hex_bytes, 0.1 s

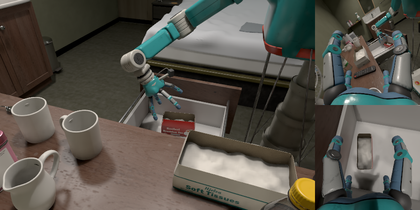R 46 503 694, 60 80 -9, -67 43 -61, 126, tips 0 -73 123, 72 0 123, 0 73 123, -73 0 123. L 522 208 272, -86 8 50, 47 -27 84, 126, tips 0 73 123, 73 0 123, 0 -73 123, -73 0 123. Camera 1224, 1 59 81, 100 -1 0

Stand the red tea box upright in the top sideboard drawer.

8987C774C7F47F87F9000800800800800800800800800800800800800800800800800800800000800800800800800800800800800800800800
